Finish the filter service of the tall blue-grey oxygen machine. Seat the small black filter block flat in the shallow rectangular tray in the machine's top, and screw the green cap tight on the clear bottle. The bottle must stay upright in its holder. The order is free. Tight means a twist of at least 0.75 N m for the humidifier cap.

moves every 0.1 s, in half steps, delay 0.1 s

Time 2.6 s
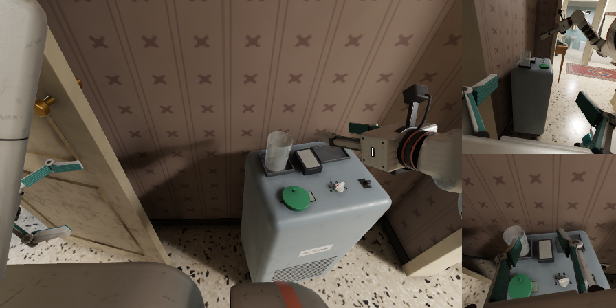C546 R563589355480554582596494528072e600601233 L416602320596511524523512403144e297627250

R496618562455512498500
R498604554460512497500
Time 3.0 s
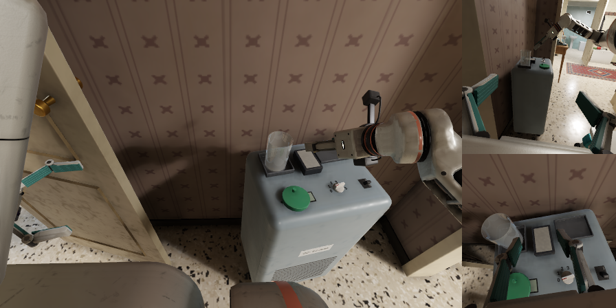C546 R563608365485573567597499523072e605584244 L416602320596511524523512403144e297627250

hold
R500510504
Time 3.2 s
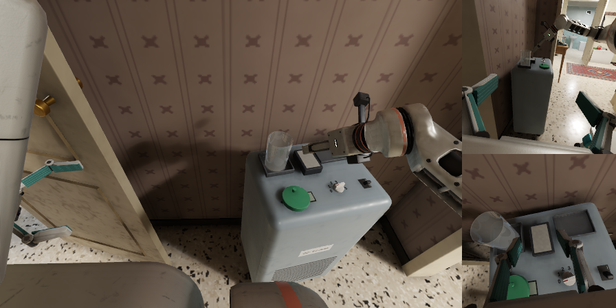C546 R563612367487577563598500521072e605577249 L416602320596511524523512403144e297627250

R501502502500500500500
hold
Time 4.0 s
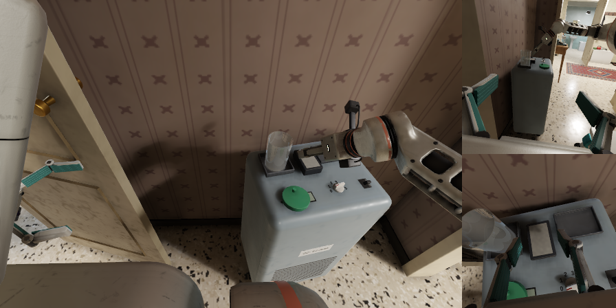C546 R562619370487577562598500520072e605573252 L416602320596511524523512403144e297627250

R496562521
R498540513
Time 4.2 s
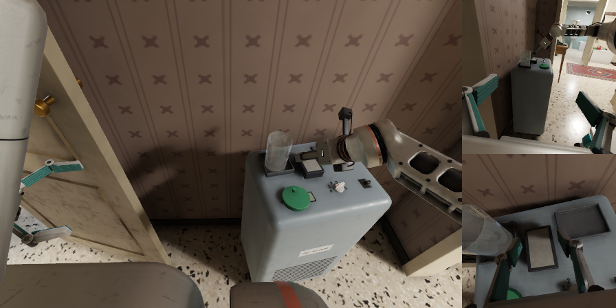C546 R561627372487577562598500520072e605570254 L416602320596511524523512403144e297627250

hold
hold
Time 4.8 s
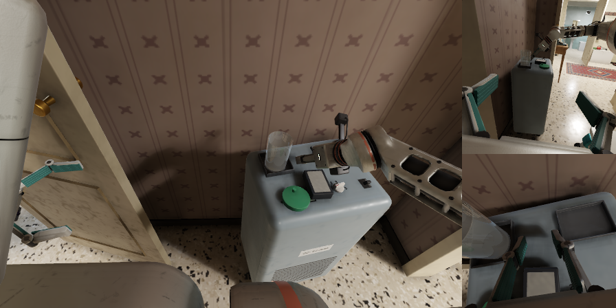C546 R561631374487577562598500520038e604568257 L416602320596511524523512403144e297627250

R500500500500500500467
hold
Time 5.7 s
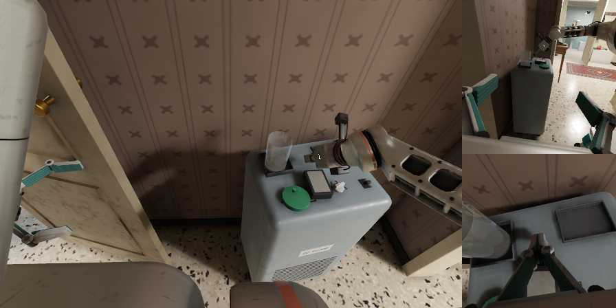C546 R561630373487577562598500520000e604568256 L416602320596511524523512403144e297627250

R504432434497514499540
R505442419497516499540
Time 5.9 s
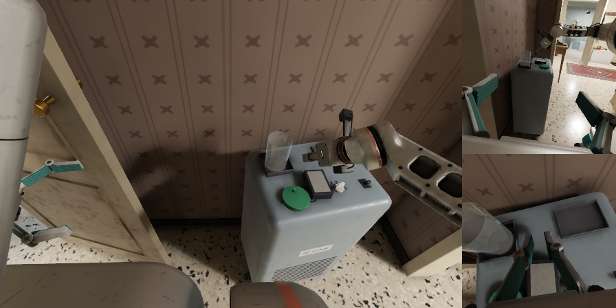C546 R561624369489578562599500517037e605571253 L416602320596511524523512403144e297627250

R507454414497516499531e496580440
R507470418496514500500
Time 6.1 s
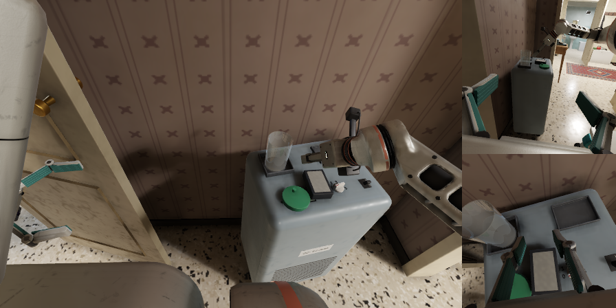C546 R562620362492578562599500513068e605578248 L416602320596511524523512403144e297627250

R507480427496510500500
R505488451497508499500
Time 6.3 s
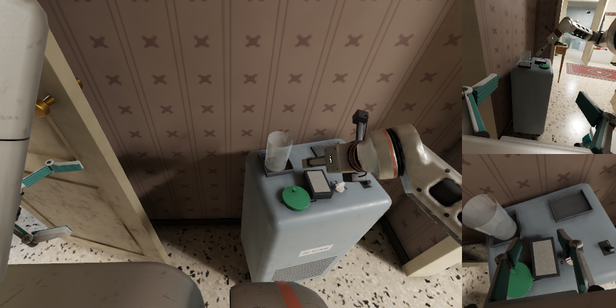C546 R562617356494578562600500509072e604585244 L416602320596511524523512403144e297627250

hold
R501500490
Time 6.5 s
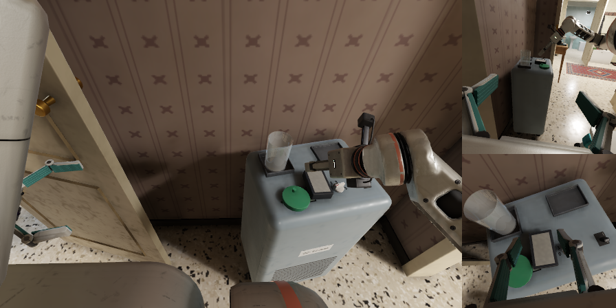C546 R563616352495578562600500507072e604589240 L416602320596511524523512403144e297627250

hold
hold
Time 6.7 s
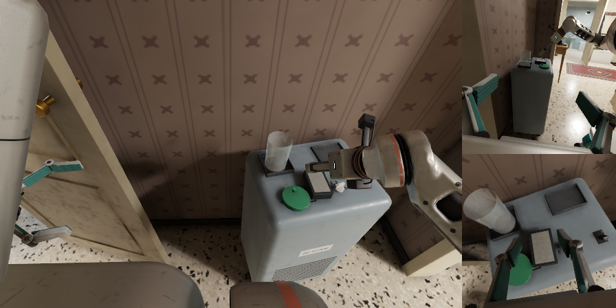C546 R563616351496579562600500506072e604589240 L416602320596511524523512403144e297627250

hold
R499522507
R499542514
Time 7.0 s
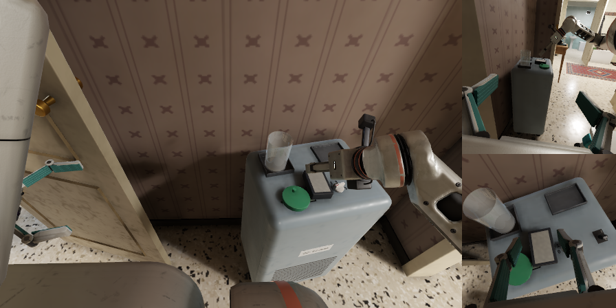C546 R563616351496579562600500506072e604589240 L416602320596511524523512403144e297627250

R497562520498498501500
R498568522
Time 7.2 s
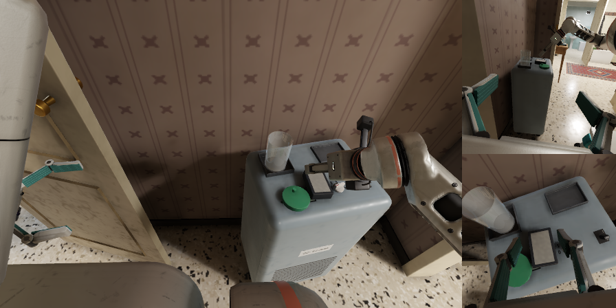C546 R563619352496579561600500506072e604589240 L416602320596511524523512403144e297627250

R497562520
R500550516
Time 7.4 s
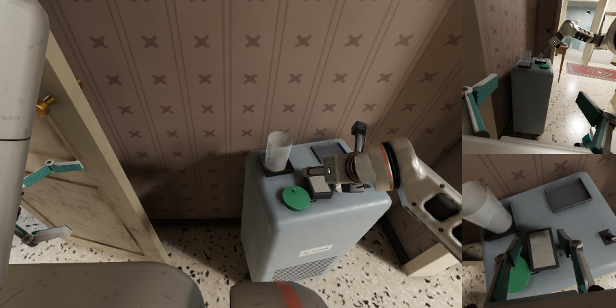C546 R563624354496579561600500507072e604589241 L416602320596511524523512403144e297627250

R500532512
hold
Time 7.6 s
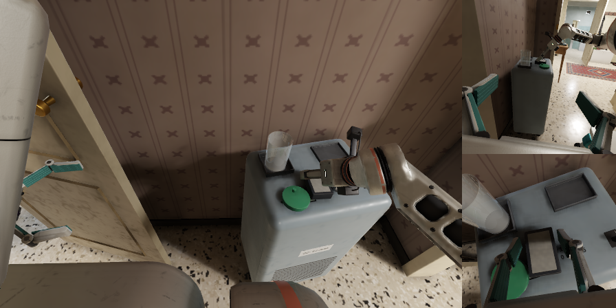C546 R563629355496579561600500507072e604588241 L416602320596511524523512403144e297627250

hold
R500502500500500500460
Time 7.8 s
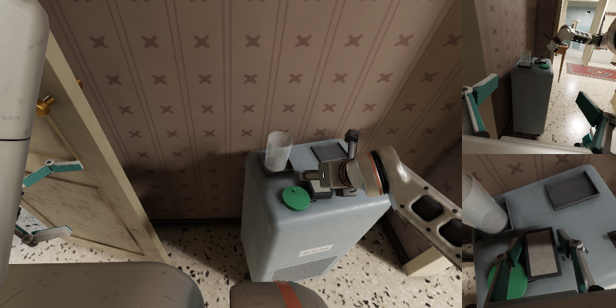C546 R562631356495579561600500507072e604588242 L416602320596511524523512403144e297627250

R500502500500500500460
R500500500500500500460
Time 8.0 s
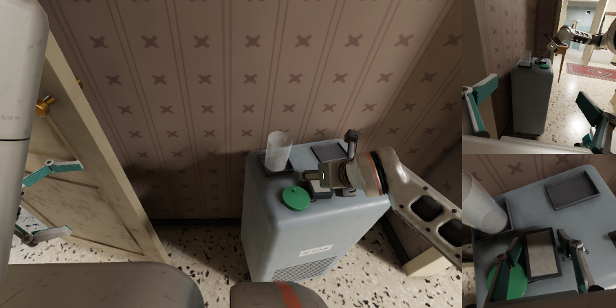C546 R562631356495579561600500507072e604588242 L416602320596511524523512403144e297627250

R500500500500500500460
R500500500500500500490
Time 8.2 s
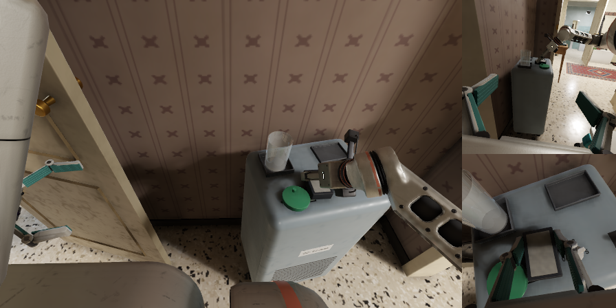C546 R562631356495579561600500507059e604588242 L416602320596511524523512403144e297627250

R500500500500500500490
R500500500500500500490
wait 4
R501474502500502500500
R505450504498506501500
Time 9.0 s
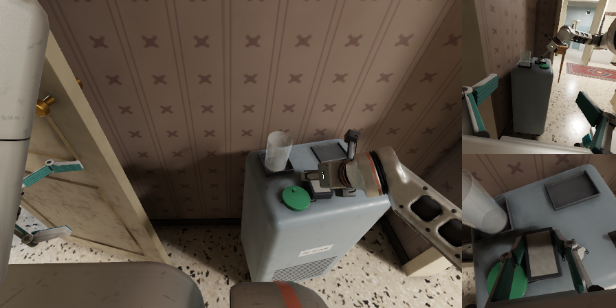C546 R562631356495579561600500507059e604588242 L416602320596511524523512403144e297627250

R509440511496518500500
R515448519490532503500
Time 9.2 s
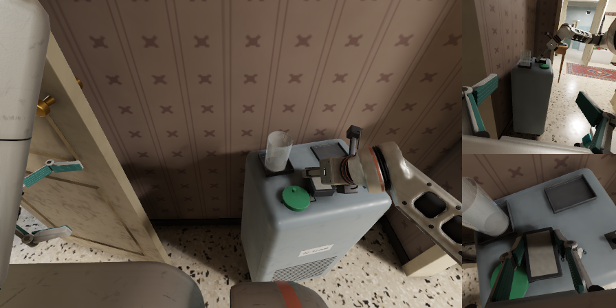C546 R563628356496579561600500506059e604587242 L416602320596511524523512403144e297627250

R523466529488542502500
R528478535488546502500
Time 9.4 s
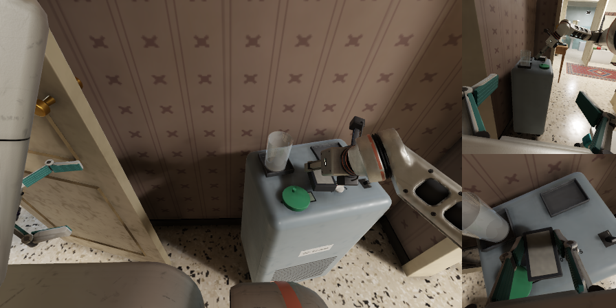C546 R564622358501581559600501496059e605582246 L416602320596511524523512403144e297627250

R530488538489548501500
R531494540489548501500
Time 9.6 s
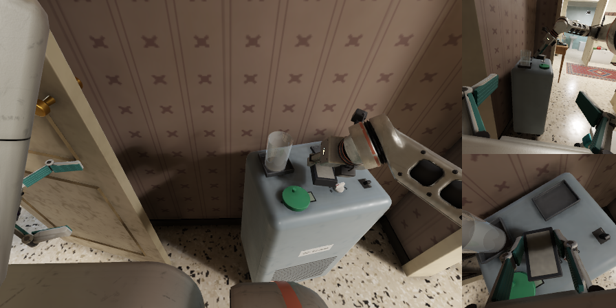C546 R566621361508583555599502483059e605574251 L416602320596511524523512403144e297627250

R534498541492548502500
R532498541494548501500
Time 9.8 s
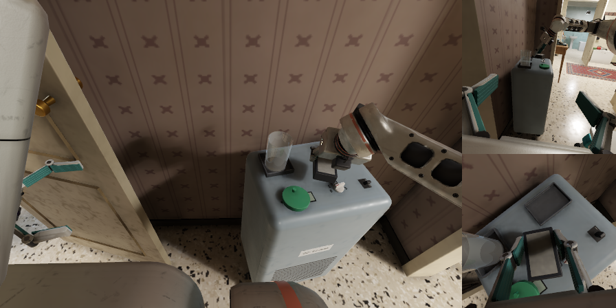C546 R568621363513584552596502473059e604565257 L416602320596511524523512403144e297627250

R532500541496550500500
R532498541496550497500
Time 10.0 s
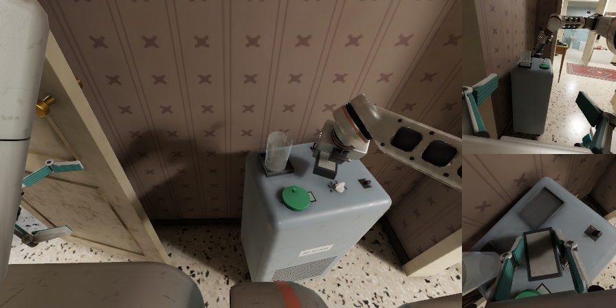C546 R572620367521586547590502457059e602558263 L416602320596511524523512403144e297627250

R532498541496550497500
R531498540498548497500
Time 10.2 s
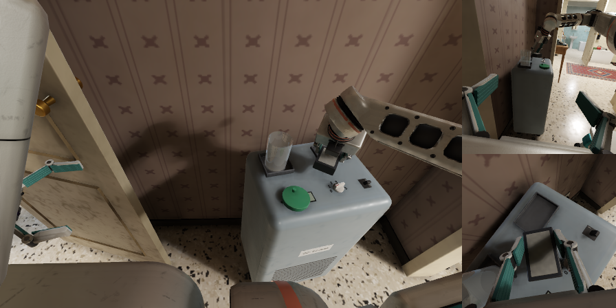C546 R574620371527586542584500445059e599552269 L416602320596511524523512403144e297627250

R532500541500548496500
R531500540502548495500e457474575
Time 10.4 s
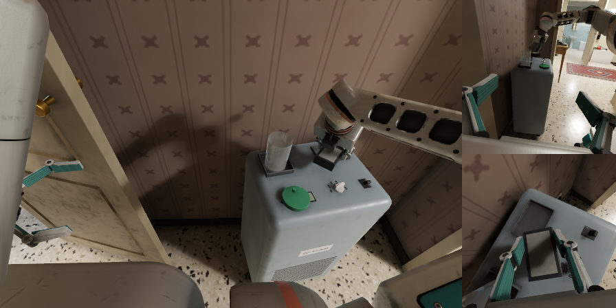C546 R576620373532586539577500437059e596547276 L416602320596511524523512403144e297627250

R531500542503548494500
R531500540503548494500
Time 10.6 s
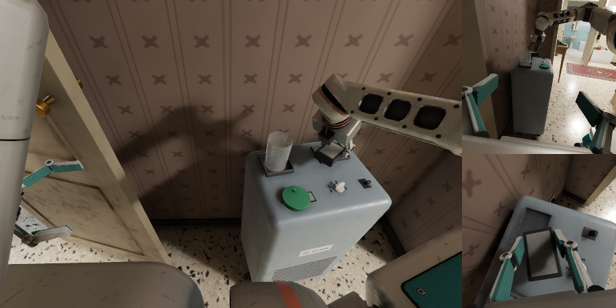C546 R579620376538586534568499427059e592544282 L416602320596511524523512403144e297627250

R530500541504548491500
R531502540506548490500
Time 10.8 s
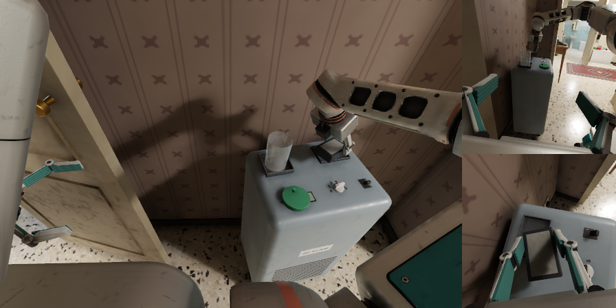C546 R582620380545585528555498416059e589543287 L416602320596511524523512403144e297627250

R529510539508548489500
R527518535508546489500
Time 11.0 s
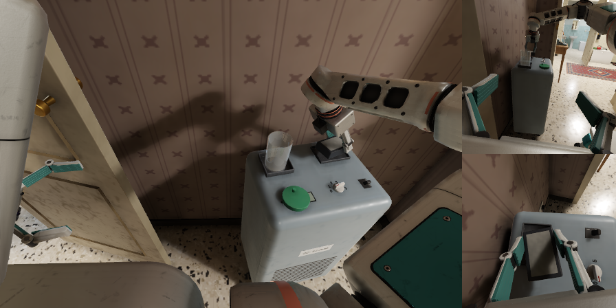C546 R585621384551583522543498410059e584542293 L416602320596511524523512403144e297627250

R519528526508538489500
R511534515507528492500
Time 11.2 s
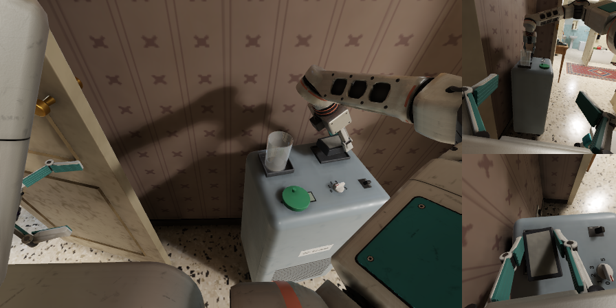C546 R587622387556581517531499405059e580542299 L416602320596511524523512403144e297627250

R506528506504518495500
R504516503503508496500
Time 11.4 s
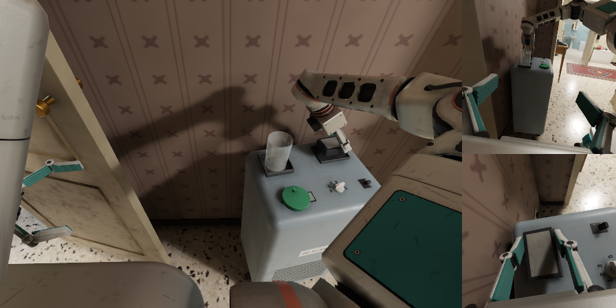C546 R588625388559580514523500403059e576543304 L416602320596511524523512403144e297627250

hold
R500500500
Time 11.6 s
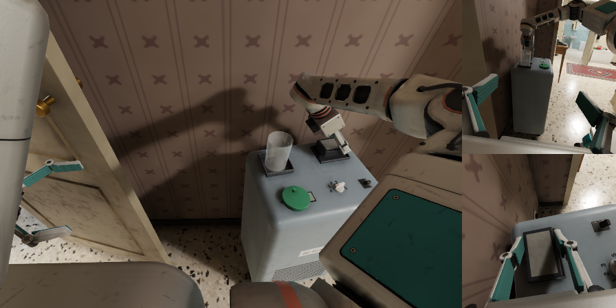C546 R588626388560579513521500402059e575544305 L416602320596511524523512403144e297627250

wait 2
R499502498
R497506499
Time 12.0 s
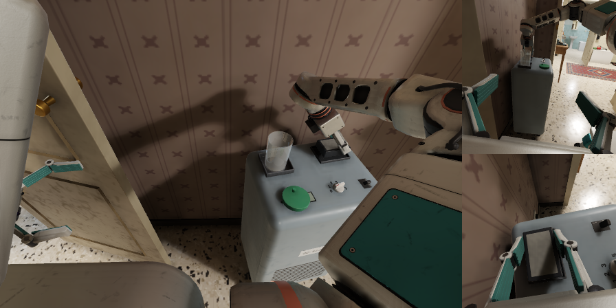C546 R588626388560579513521500402059e575544305 L416602320596511524523512403144e297627250

R497512499
R498514501
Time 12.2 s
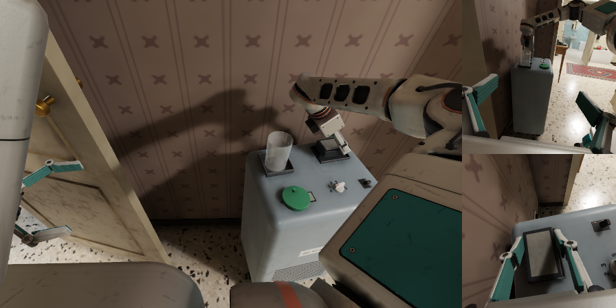C546 R588627388560579513521500402059e575544305 L416602320596511524523512403144e297627250

R500516500
R500514500
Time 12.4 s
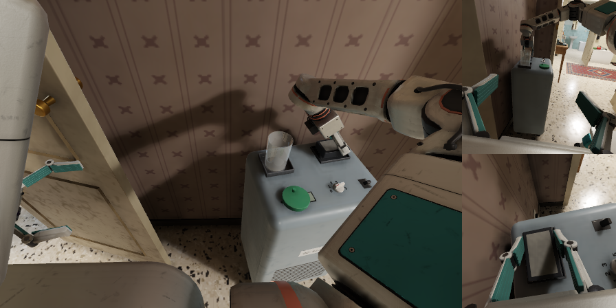C546 R588628388560579513521500402059e575545306 L416602320596511524523512403144e297627250

R500514500
R500514500
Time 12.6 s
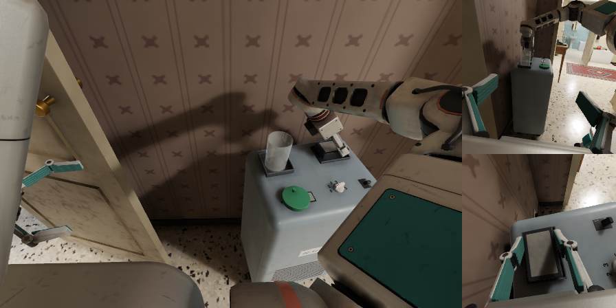C546 R588629388560579513521500402059e575545306 L416602320596511524523512403144e297627250

R500512500501500502519
R500508500
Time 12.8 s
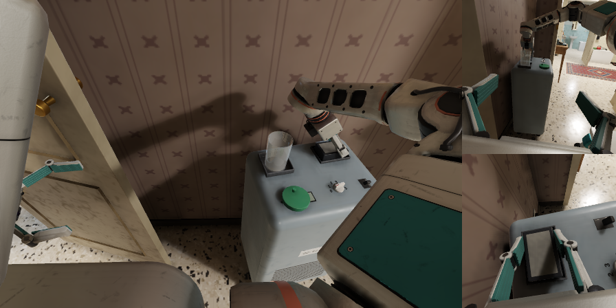C546 R588630388560579513521500402059e575546306 L416602320596511524523512403144e297627250

R500500500500500500500
hold
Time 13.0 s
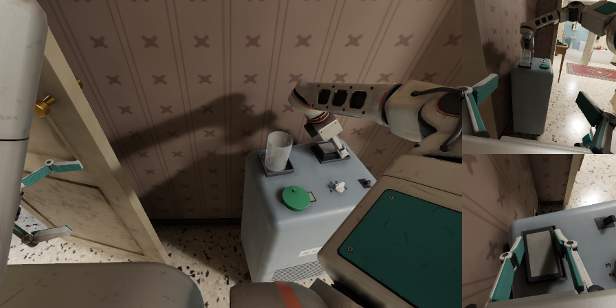C546 R588630388560579513521500402059e575546306 L416602320596511524523512403144e297627250

hold
hold
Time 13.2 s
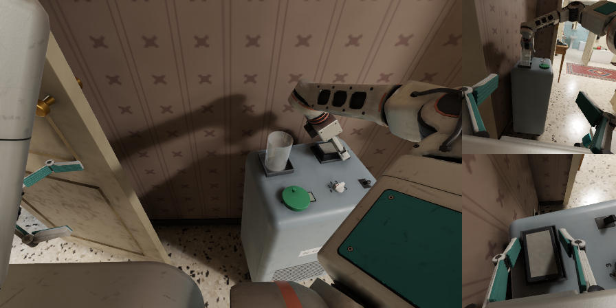C546 R588631388560579513521500402078e575546306 L416602321596511524523512403144e297627250

hold
hold
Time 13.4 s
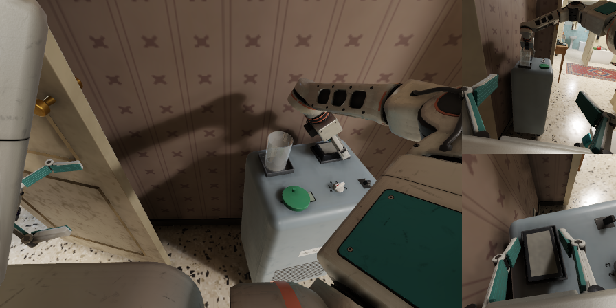C546 R588630388560579513521500402078e575546306 L416602320596511524523512403144e297627250

R494472497 L524504505500500500492
R485446494498498501500 L551506508500500500484
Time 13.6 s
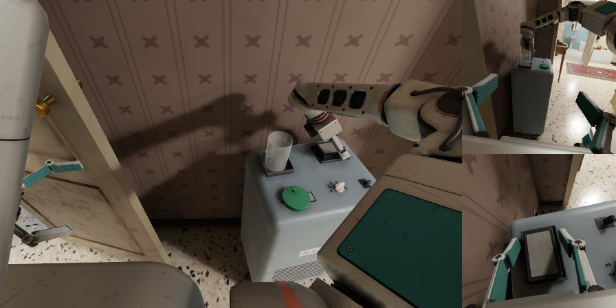C546 R588631388560579513521500402078e575546306 L416602320596511524523512403144e297627250

R473424485492490507500 L575510511
R465420474482480512500 L585510508500500500476
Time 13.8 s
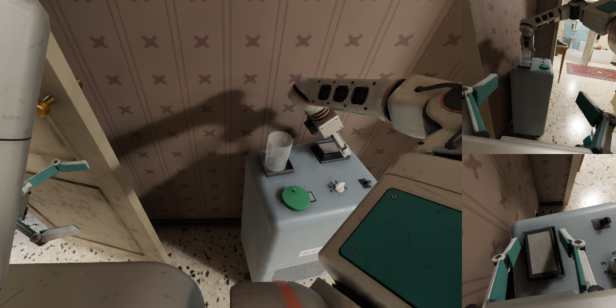C546 R587627388560579513521500402078e575544306 L419602321596511524523512403144e299628253

R458424462476474518500 L591510507
R453430453472468520503 L591510507498500501492
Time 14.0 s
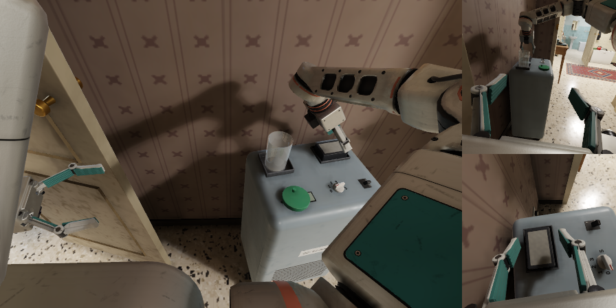C546 R584619385556582513527496404078e575540303 L427603322596510524523512403120e302631258

R448438444473466522500 L591510511498498501500
R444446437473464522506e527476450 L592512513497496502500
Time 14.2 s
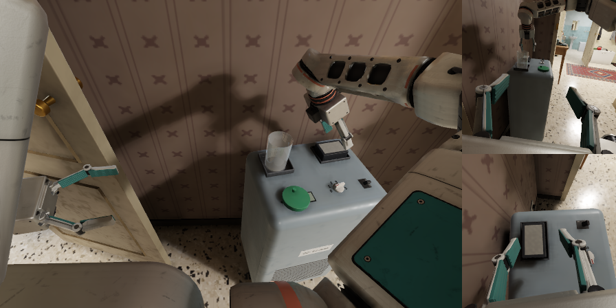C546 R580614381550586511536491407081e576536300 L435604323596510524523512403112e308635264

R441456432476464523500e531484448 L591512516497494502500
R440464430477464524504e531488448 L590512518495494503500
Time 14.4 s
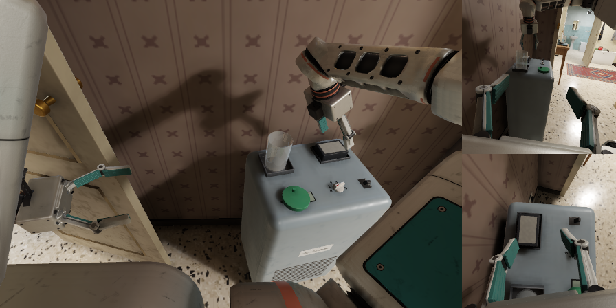C546 R575609376544589510546487412085e578533295 L442605324596511525524511404112e314639269

R438476427479464523500 L589512524495494503500
R437486425479462523505 L588512526497494502497
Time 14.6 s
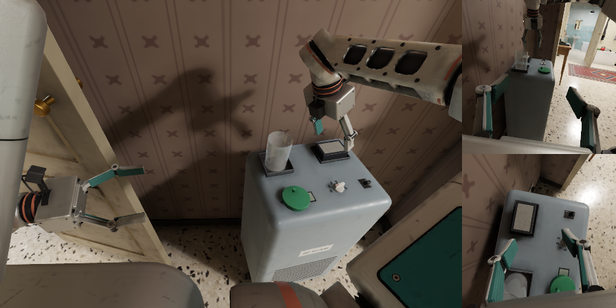C546 R570606371537592509556485418089e581532291 L449606326596512526525510404112e322643273

R436498423481462524500 L587512529497494502500
R436510423481462524505 L586514530497494502500
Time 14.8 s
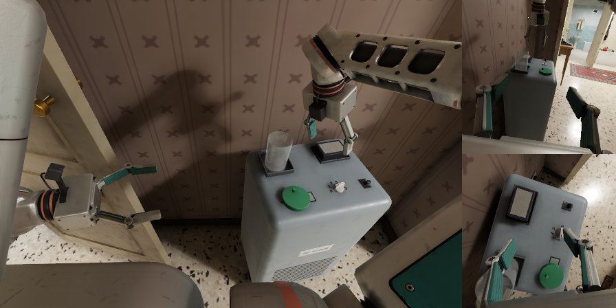C546 R567605366532594508563485424094e583532287 L455607327595512527526509404112e330646277

R436520423482462526500 L586514535495494503500
R437528425484460525505 L583514538494492501497
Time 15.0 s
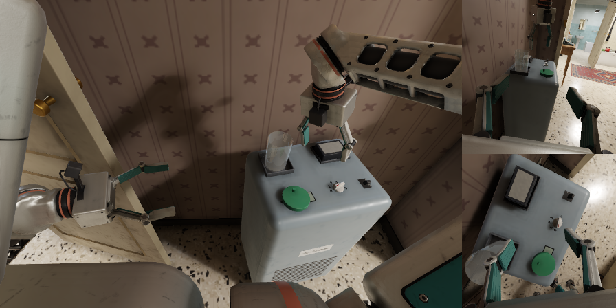C546 R560606359524597506574486434099e586532283 L463608330595513529528508404112e338648280

R438534427487460526500 L581514542
R441538427488460527500 L579516543496492500500
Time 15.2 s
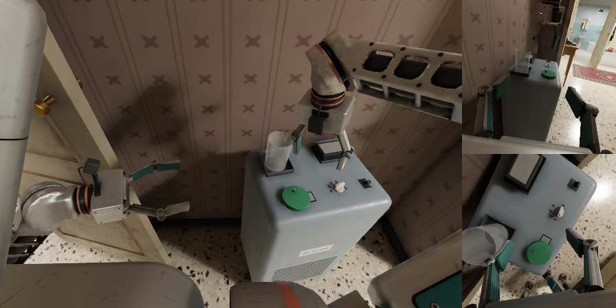C546 R556608354518598504579488441104e589534280 L468609333594514530529507405109e345650283

R445538434490462526500e534548467 L577514548497492502500
R452534442492462523500e530548472 L576514549497494502500
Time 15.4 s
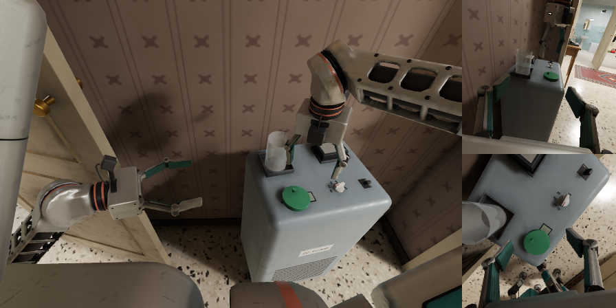C546 R550611347509600502588493453104e592537277 L476611337594514532532505405109e352650285

R466524459493444516500 L573514553497494502500
R481514478496422509500 L572516556496494500500
